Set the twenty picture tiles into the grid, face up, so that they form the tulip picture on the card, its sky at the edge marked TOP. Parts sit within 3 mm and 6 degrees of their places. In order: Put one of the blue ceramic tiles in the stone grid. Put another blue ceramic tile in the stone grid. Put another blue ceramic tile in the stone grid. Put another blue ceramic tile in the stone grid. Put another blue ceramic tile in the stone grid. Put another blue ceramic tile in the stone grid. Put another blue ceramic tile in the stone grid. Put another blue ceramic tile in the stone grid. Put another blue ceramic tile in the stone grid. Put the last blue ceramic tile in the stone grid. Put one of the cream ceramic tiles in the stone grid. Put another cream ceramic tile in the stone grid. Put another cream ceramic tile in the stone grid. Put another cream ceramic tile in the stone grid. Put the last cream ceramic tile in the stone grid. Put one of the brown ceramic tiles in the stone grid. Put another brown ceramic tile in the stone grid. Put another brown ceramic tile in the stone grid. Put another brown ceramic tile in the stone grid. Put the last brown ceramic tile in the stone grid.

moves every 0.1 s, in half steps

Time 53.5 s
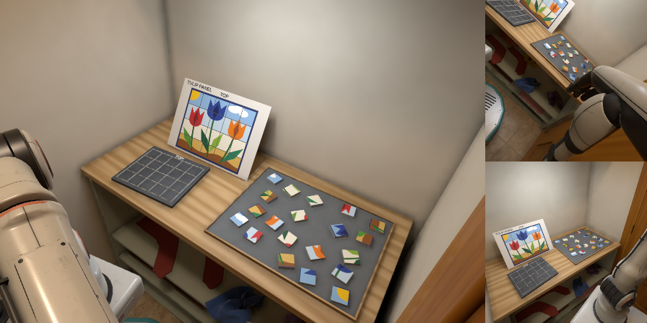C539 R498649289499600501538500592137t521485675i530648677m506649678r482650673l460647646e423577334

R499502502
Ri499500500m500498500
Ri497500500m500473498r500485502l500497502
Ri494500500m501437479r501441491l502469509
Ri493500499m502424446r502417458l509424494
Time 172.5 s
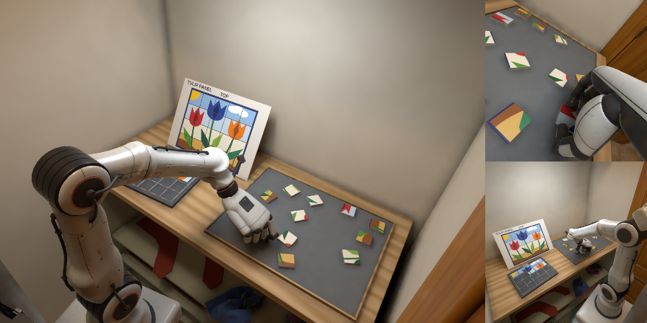C539 R519713419507599509579500438023t524535655i524597657m509561600r486557589l470556580e430601357

R496480502501496498500r500500496
R488474508500490500500m500500496r500501496l500501497
R478470518500480500500m500500496r500501496l500501497
R468472526500468500500
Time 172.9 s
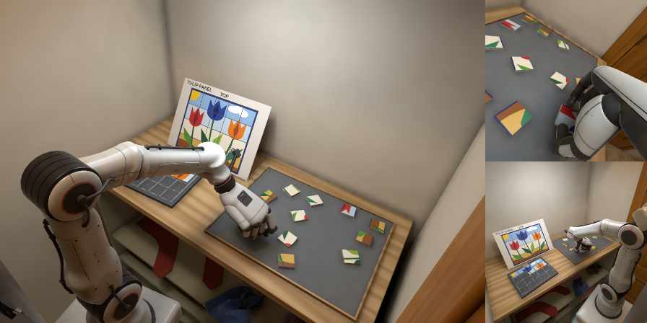C539 R517707421507599510584500445023t523535655i524597657m509561594r486557584l470558576e427601352

R456480534500458500500m500501497r500501497l500501497
R449490543500450500500
R445496545500446500500m500502498r499502498l500501498
R443500547502444501500
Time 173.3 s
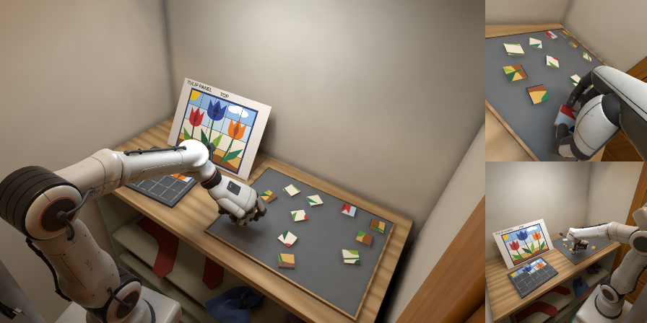C539 R506704430503599511598499478024t523535655i524597657m509562591r486559581l469559573e421602342

R443500547502444501500m500502498r499502499
R443500547502444501500
R442500548503444503500
R443502547503444503500
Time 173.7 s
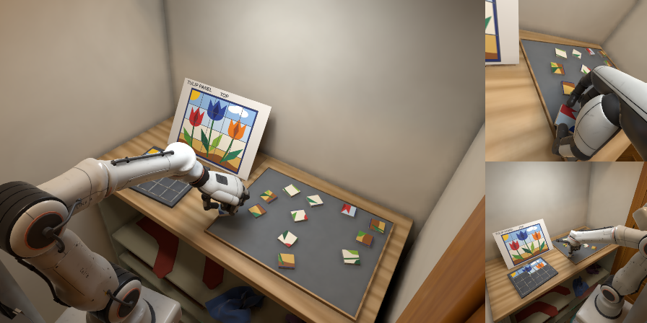C539 R492704440498599511598499521025t523535655i524597657m509564589r485560580l469559572e418604335

R445500548503444503500
R444502549503444503500
R444502549503444503500
R446502546503446503500
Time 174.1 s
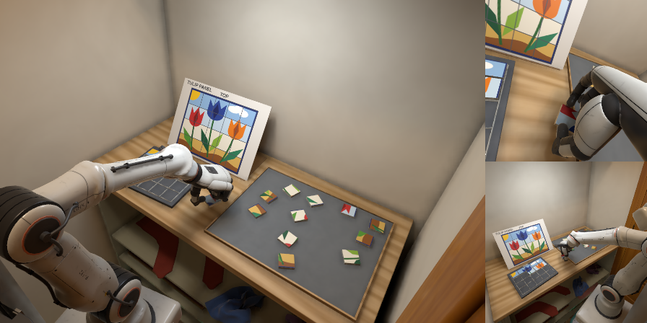C539 R481704449494599509583500555025t523535655i524597657m509564589r485560580l469559572e418604334

R446500546503448503500
R449500543503450503500
R451500543503452503500
R450502544503452503500
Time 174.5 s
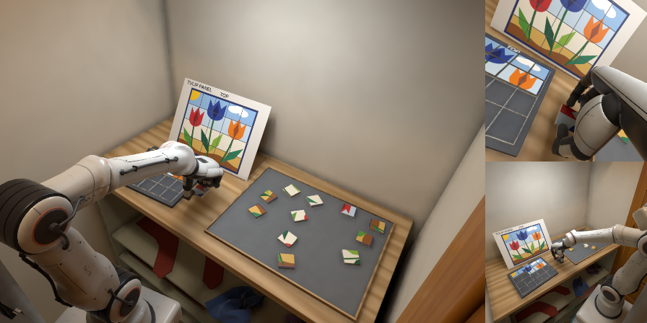C539 R469704459491599506555500583025t523535655i524597657m509564589r485560580l469559572e421603338

R450502544502452504500
R447500545502450504500
R445500548502446504500
R442502551502444504500
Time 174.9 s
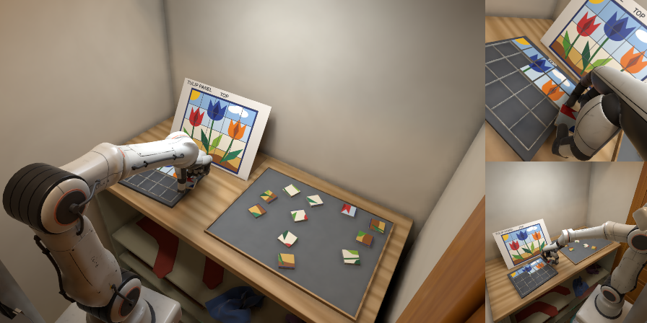C539 R456704469490599500515501599025t523535655i524597657m509564589r485560580l469559572e425601348

R442502551502444504500
R441500550502444504500
R441500550502444504500
R442502548502446504500
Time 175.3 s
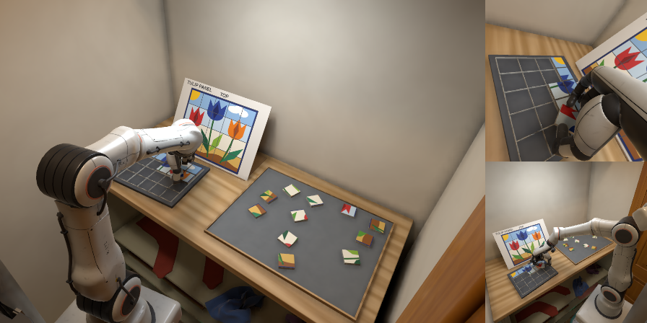C539 R443704480490599496472502596025t523535655i524597657m509564589r485560580l469559572e431602362

R444504549502446504500
R442502551502446504500
R441502550502444504500
R443502547500448503500
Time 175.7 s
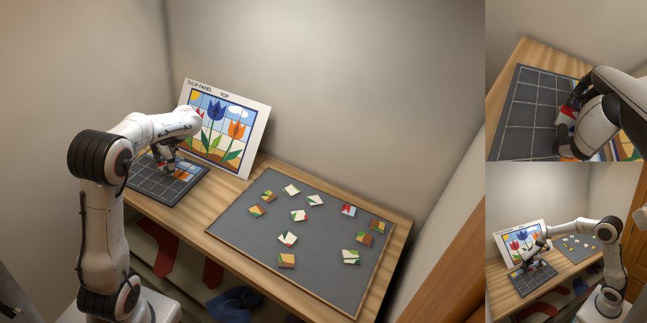C539 R430704490492599492435501576025t523535655i524597657m509564589r485560580l469559572e435605380

R449504543500452503500
R458510535499460504500
R468516526499470504500
R482516516500482503500
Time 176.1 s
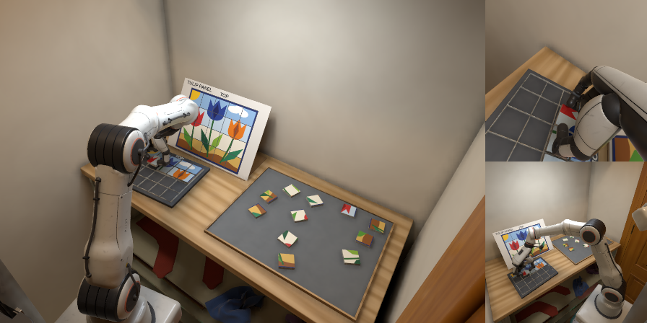C539 R422705497494599489416501554025t523535655i524597657m509564589r485560580l469559572e436612395

R490514510502490501500
hold
hold
hold
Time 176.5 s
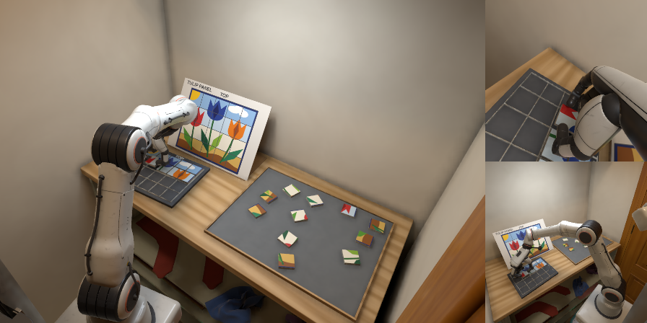C539 R419707499494599490412500548025t523535655i524597657m509564589r485560580l469559572e436613398

hold
R500506500499500502500
R503512500496500502500
R503514500
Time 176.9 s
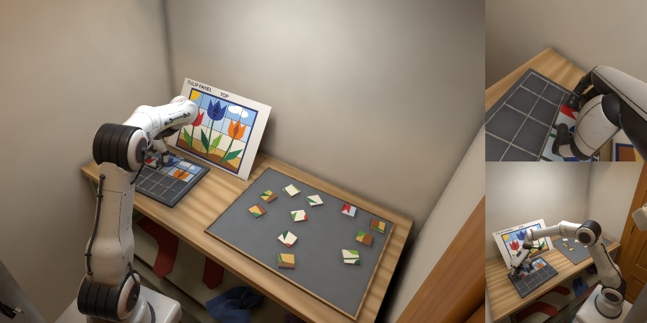C539 R420708499493599488412500548025t523535655i524597657m509564589r485560580l469559572e437614399

R501514498
R498510499
R500508500
R501504498
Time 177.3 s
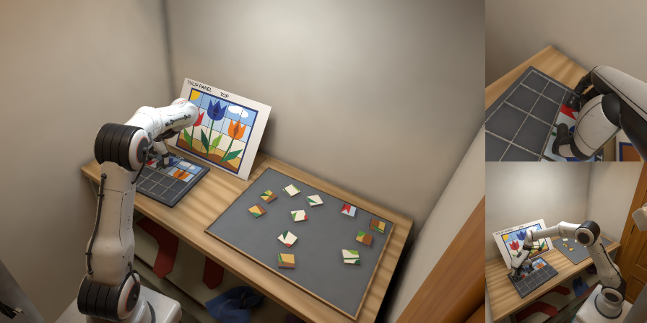C539 R420711500493599488412500548025t523535655i524597657m509564589r485560580l469559572e437614400

hold
hold
hold
Rt500504499i500497499
Rt499500500i500499500
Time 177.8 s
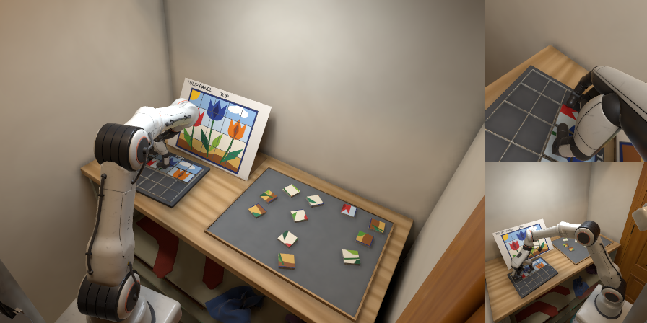C539 R420711499493599488412500548025t523535655i524597657m509564589r485560580l469559572e437614400

Rt500499500i500501500
Rt500498500i500502500
Rt500497500i500503500
Rt500497500
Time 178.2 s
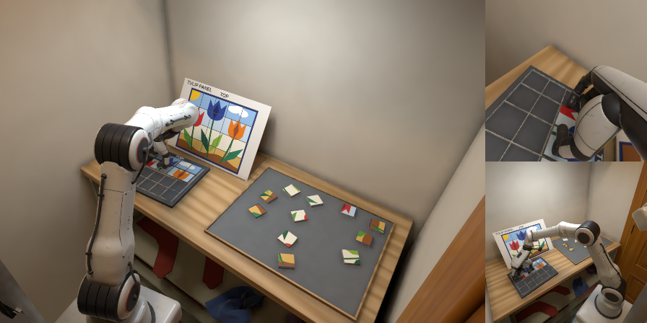C539 R420711499493599488412500548028t523533655i524599657m509564589r485560580l469559572e437614400

Rt500497500
hold
hold
Rr501500500l499500500
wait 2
R500492500t498497504i499502501
R501484498500502500500t498496504r499500500l501500500
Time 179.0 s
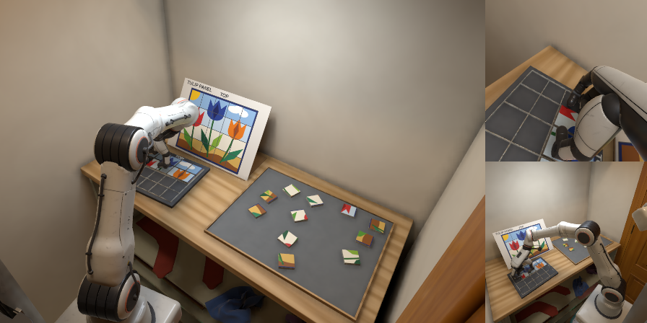C539 R420709500493599488412500548033t522529657i523601657m509564589r486560580l468559572e437614400

R514474493500508500500t499499502i499502502m500498505r499499502l502498503
R530474489499514502500t501502499i500501501m500499508r499499505l501499505
R552480484500524500500m500499508r500499505l501498504
R569490479500534500500m500500509r500498509l501498508
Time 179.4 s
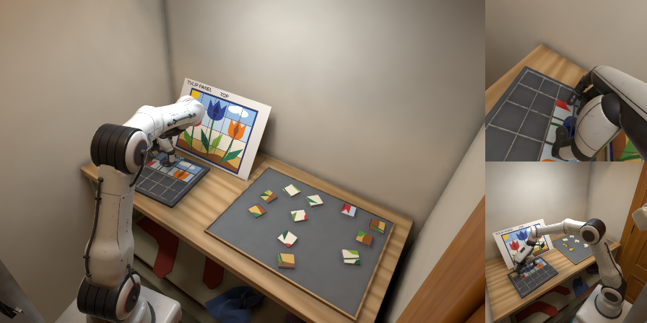C539 R428705497492599489421500561031t523530657i523602659m509563597r486559585l469557577e438611394

R590496473500542500500m500499508
R602502468500548500500m500499506r500499506l501499505
R609502466501552498500r500500503l501500502
R608500467501550498500m500500501
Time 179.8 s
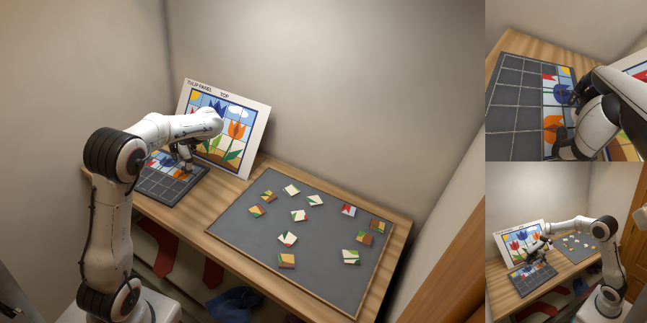C539 R450704491487599493448499585031t523530657i523602659m509562605r486557593l470555584e440607382

R608500467500550497500m500500501l500500501
R609502466500552497500
R606502469500552497500
R608500467500552497500
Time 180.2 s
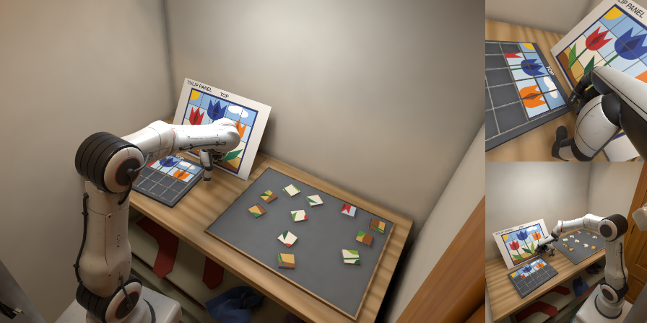C539 R474704484485599498486499599031t523530657i523602659m509562605r486557594l469555584e441604374

R608500467498552496500
R606502469498550496500
R606502469498552496500
R608502467498552496500
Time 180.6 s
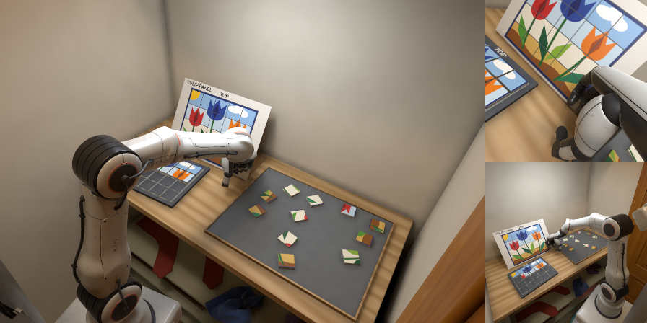C539 R498704477485599503526501597031t523530657i523602659m509562605r486557594l469555584e441603369

R608500467499552494500
R608500467499552494500
R606500469498552496500
R608502470500552497500
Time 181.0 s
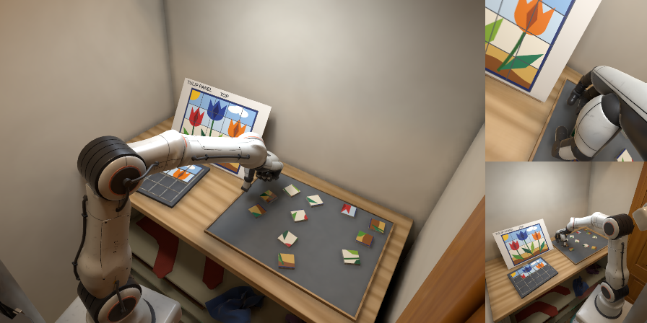C539 R522704471488599508561501579031t523530657i523602659m509562605r486557594l469555584e443604369

R608502470498552496500
R605502470498552496500
R608500470498552496500
R608500470498552496500
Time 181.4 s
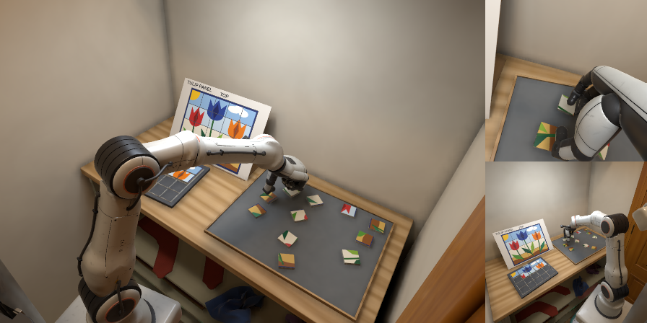C539 R542704465491599512584501554031t523530657i523602659m509562605r486557594l469555584e449606372

R608500470497554495500
R605502470497552495500
R608502470498552496500
R611502470497554497500
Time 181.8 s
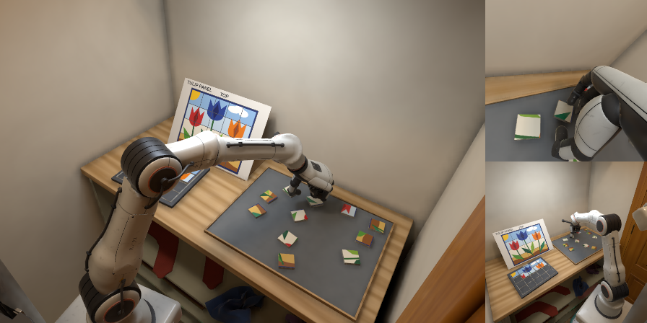C539 R569704457497599514599502511031t523530657i523602659m509562605r486557594l469555584e459610378

R608500470497554497500
R607502471497552495500
R600502474497548495500
R590506476497544497500
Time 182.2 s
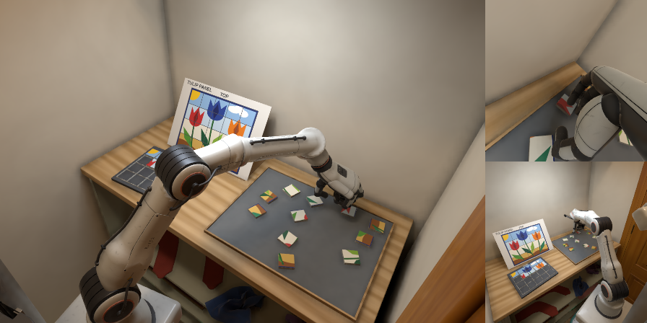C539 R592704451502599513596501474031t523530657i523602659m509562605r486557594l469555584e473620386

R575510479497538497500
R556516486497528497500
R534516494498516496500
R517514498500508497500
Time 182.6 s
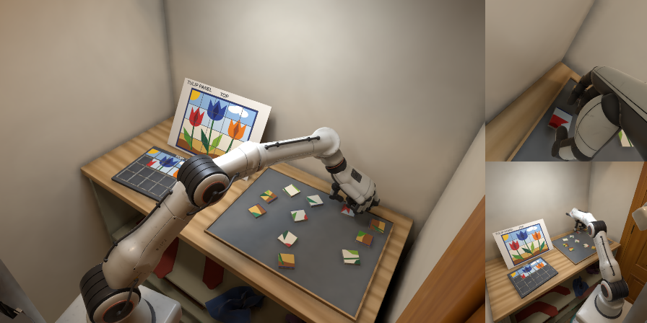C539 R603707448505599511590501457031t523530657i523602659m509562605r486557594l469555584e483631392

R506506499
hold
R499500502498500499500
hold
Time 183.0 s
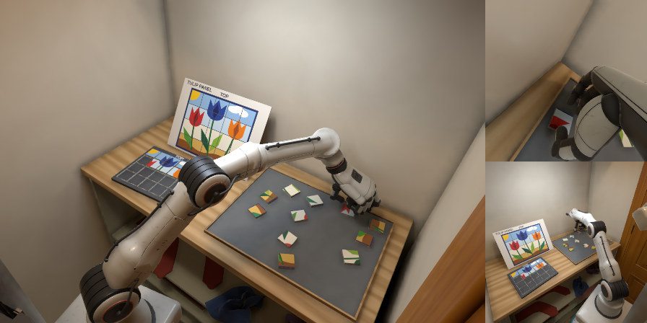C539 R604708448505599511590500456031t523530657i523602659m509562605r486557594l469555584e484632392

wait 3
R498500499
hold
hold
R499512502
R499524504
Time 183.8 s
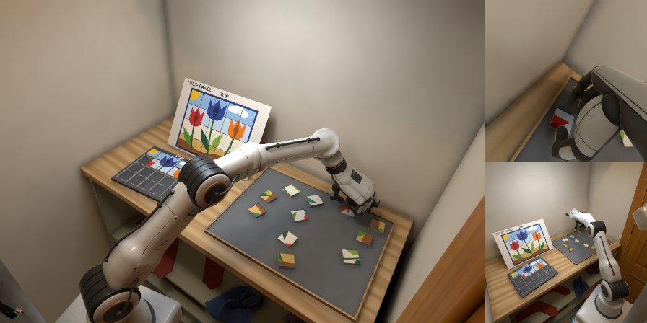C539 R604709449505599511590500456031t523530657i523602659m509562605r486557594l469555584e484632393

R502528504
R502522501
R498516499
R498510499
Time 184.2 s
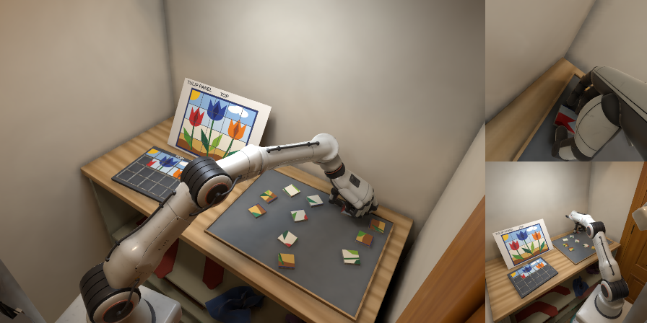C539 R604714449505599511590500456031t523530657i523602659m509562605r486557594l469555584e485634393

hold
R498502499
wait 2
Rt501503498i501497498
Rt501505498i501495498
Rt501505498
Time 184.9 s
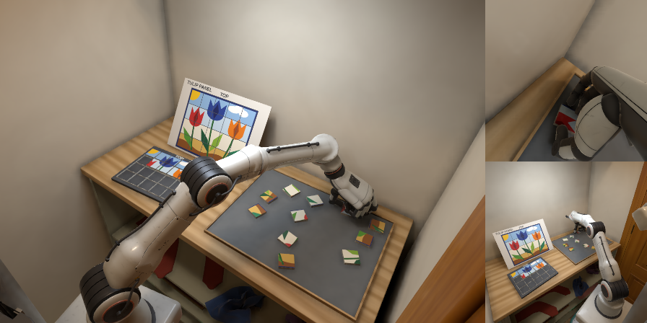C539 R604714449505599511590500456027t523533656i524600657m509562605r486557594l469555584e485634393

Ri500496499
Ri500495499
Rt499496501i500499500
Rt499499501i500498499m500500499r500500499l501500499
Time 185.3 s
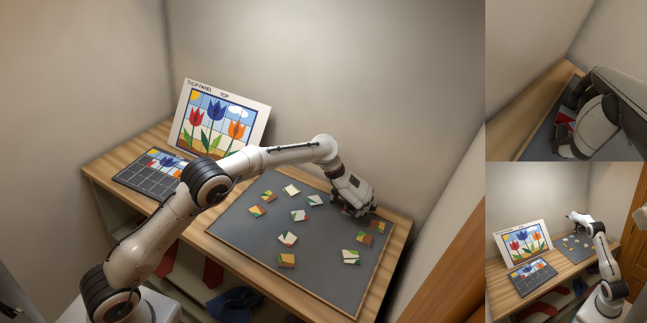C539 R604714449505599511590500456024t524534655i524596657m509562605r486557594l469555584e485634393

Rt500502500i501496498m500500496r500500496l501501497
Rt501508497i501492498m500499495l501501496
Rm500500495r500500496l501501496
Rm500500495r500500496l501501496
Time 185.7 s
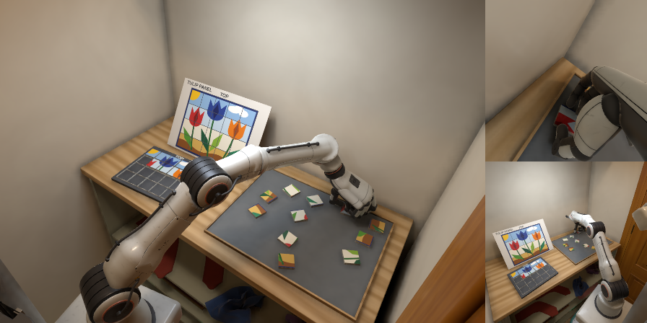C539 R604714449505599511590500456024t523533656i524595657m509561600r486557589l470556580e485634393

R498494499m500500496r500501496
R497484500500498500500m500500496r500501496l500501497
R485474503500494500500m500500496r500501496l500501497
R471470504500488500500m500500496r500501496l500501497
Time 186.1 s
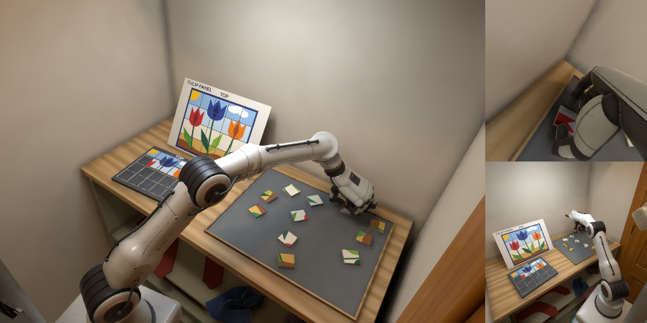C539 R602711449505599511591500458024t524533655i524595657m509562595r486558584l470558576e483632393

R451470509500478500500m500500496r500501496l500501497
R433472512500470500500
R413480517500462500500t500507498m500502498r499502498l500501498
R401490519502456501500
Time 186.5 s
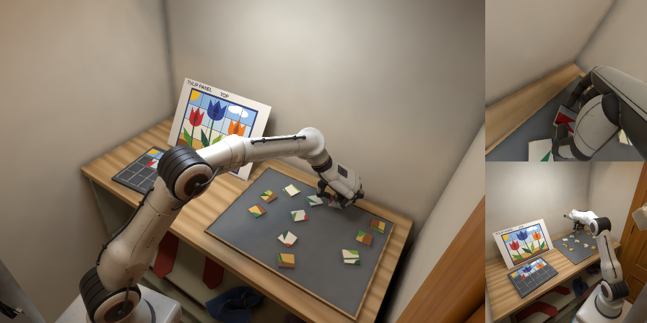C539 R591705452504599511597499475024t524533655i524595657m509562591r486559581l469559573e472620386

R397496521502454501500i501492497m500502498r499502499
R397498521502456501500
R396500523500454503500
R398502522500454503500
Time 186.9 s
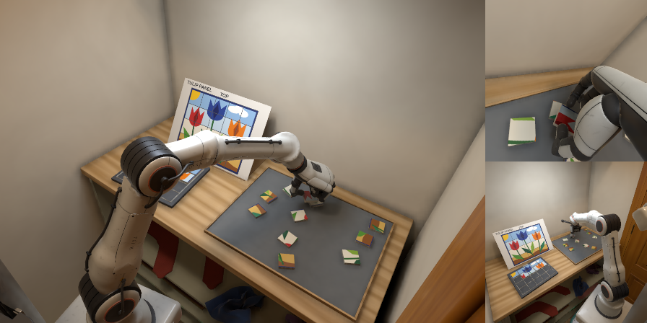C539 R565704457499599512599499514025t524533655i524595657m509564589r485561580l469559572e457609378

R397502524500454503500
R397500524500454503500
R397500527500454503500
R400502526502454504500
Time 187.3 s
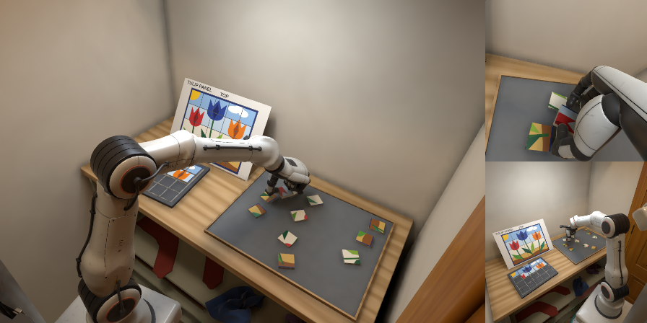C539 R543704462496599510588499547025t524533655i524595657m509564589r485561580l469559572e447605371

R396502528502452504500
R399500528502454504500
R399500531502454504500
R399502531500454503500
